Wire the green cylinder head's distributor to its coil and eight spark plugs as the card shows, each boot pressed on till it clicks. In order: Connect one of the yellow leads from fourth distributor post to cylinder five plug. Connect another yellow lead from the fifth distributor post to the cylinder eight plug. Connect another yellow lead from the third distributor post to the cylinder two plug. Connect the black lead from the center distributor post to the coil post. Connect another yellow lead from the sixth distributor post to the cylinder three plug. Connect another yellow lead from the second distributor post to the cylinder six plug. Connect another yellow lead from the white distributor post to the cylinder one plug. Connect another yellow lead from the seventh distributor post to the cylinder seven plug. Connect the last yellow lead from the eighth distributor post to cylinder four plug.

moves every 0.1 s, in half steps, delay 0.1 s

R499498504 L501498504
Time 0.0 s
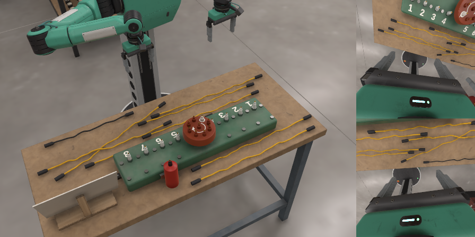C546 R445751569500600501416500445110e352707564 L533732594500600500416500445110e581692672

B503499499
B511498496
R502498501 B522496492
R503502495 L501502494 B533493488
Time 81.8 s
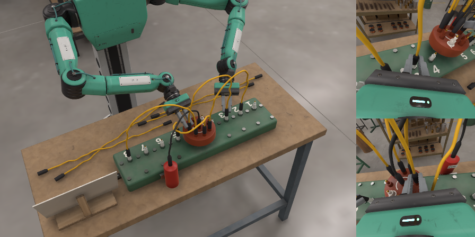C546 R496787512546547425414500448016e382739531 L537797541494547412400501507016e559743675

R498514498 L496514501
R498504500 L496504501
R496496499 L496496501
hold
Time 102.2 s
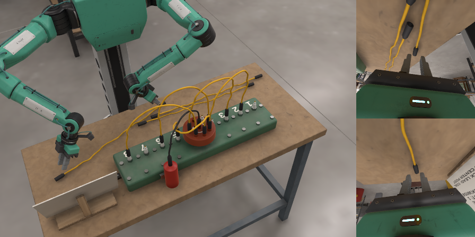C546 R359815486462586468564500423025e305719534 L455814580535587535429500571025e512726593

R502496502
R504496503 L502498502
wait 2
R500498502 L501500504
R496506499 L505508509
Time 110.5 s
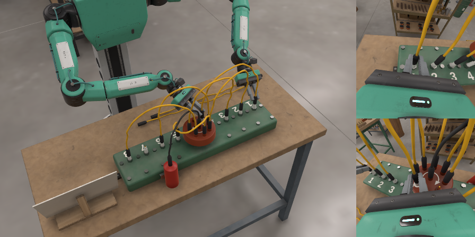C546 R510786528573548451444500417016e379751533 L571796558525549417404500472016e561731688

R500532500 L496532499
R498524500 L496520499
R498514500 L496512499
R498506500 L496502499
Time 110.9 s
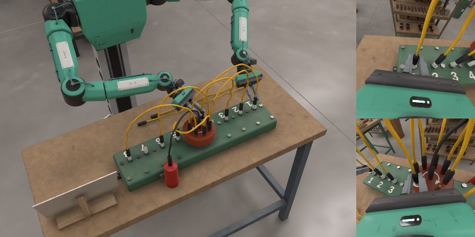C546 R510787528573547451444501417016e379752534 L571797558525548416404501472016e561732688

R498498500 L496496499
R498496500 L496494499
hold
hold
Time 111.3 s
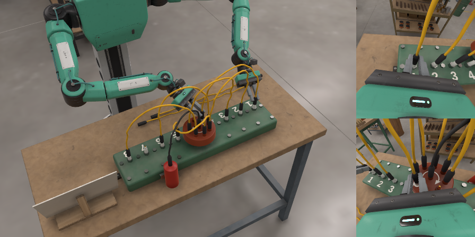C546 R510787528572550452444501417016e379751533 L571797558524550417404500472016e561731688

hold
hold
hold
hold
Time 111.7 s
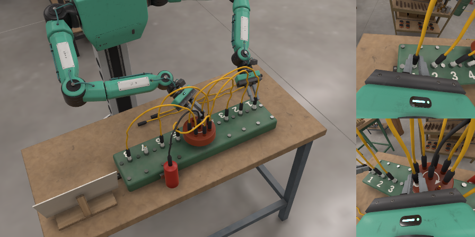C546 R510787528572550452444501417016e379751533 L571797558524551417404500472016e561730688

L496496501
hold
hold
hold
R498496500500502500510 L496496501500500500510
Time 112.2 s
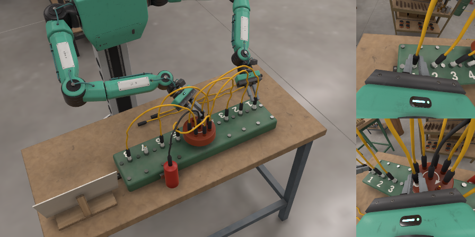C546 R510787528572550452444501417016e379751533 L571797558524551417404500472016e561730688

R498496500500502500509 L496496501500500500509
hold
L500500502
R494498503 L499498504
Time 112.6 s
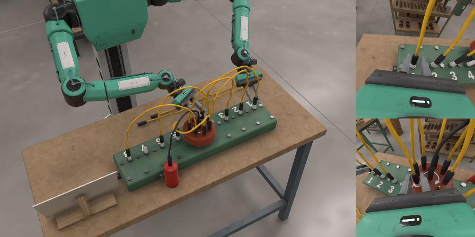C546 R510786528572550451443501417025e380751533 L571797558524551417404500472025e561730688

R487496508 L494494511
R478490513500498502500 L489488521502502498500
R469482522499496506500 L487480533509506495500
R464476525500492514500 L487474537515512492500
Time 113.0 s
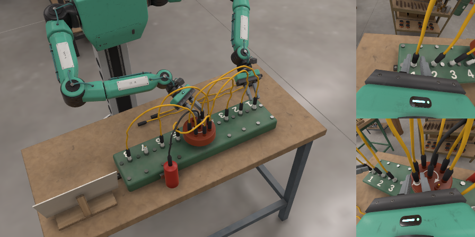C546 R508786529571551452444500417025e378750533 L571796560524551417404501473025e561729690

R466470524503490523500e493476491 L487470535526518489500e500456516
R469466522504486527500e500430484 L488468531534524487500e499454506
R466466524504484533500 L487466533539528483500e497458504
R462468523503484537500 L487468535541530481500e498470502
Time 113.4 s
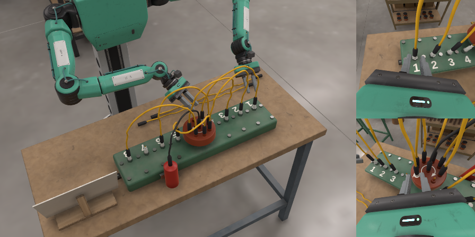C546 R501780534567561458451494413025e375742529 L569791567519563424402512485025e560721695

R456484528505482539500 L486480542543532482500e500484502
R445502531504480543500e503466496 L487492549545534482500e501488496
R437518532504478545500e502464498 L491504553543532482500e501488494
R430534537506476547500e506466503 L494512556543532482500e500488488
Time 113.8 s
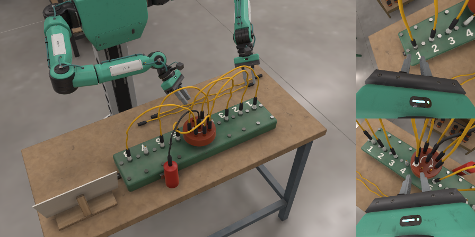C546 R493777539552579467466484407025e375727527 L567787576514581442404525512025e560716697

R429534535506476547500 L496516560543530482500
R428536537505476549500 L498516560543530482500
R428532537503478549500 L496516560543530480500
R426534536503478549500 L496514558543532480500e504502486
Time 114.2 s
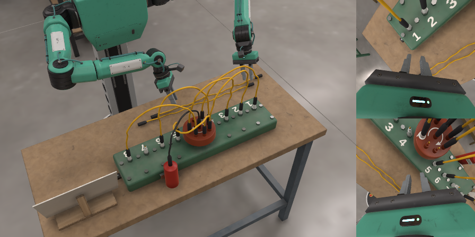C546 R478784546527594477489479403025e376721527 L566790588516593466414530542025e560715696

R427534534505478549500 L498512560543532480500
R427530532505478549500 L500514561541530481500
R427530534503476549500 L500512559541530481500
R427528532504476547500 L498510558543530482500
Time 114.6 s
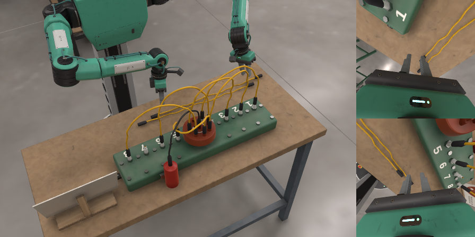C546 R463791554496598482512483402025e380720529 L566794600525596491431524568025e560715694

R431530531504478545500 L499512554541528481500e503508478
R436536525504480543500e537512513 L499518548539526481500
R451546517503484537500 L501532536530522486500
R469554508502488527500 L503546521522516489500e504518468
